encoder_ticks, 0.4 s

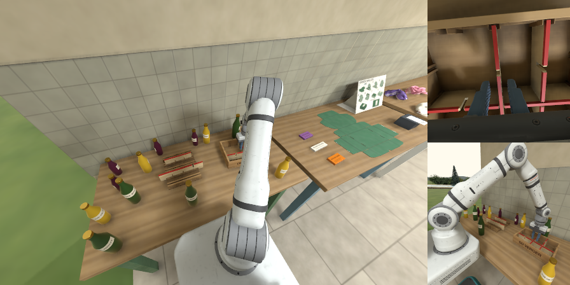R joints 34 44 98 0 38 -27, 523 -314 73, 0 0 -100, -13 -99 0, 26. Torso joints 536. Base. Camera -2 119 769, 65 -27 -71, -39 -92 0
2438,2549,3168,2053,2475,1741,26,536,0,0,2048

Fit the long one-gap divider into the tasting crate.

2380,2483,3240,2053,2470,1881,26,536,0,0,2048
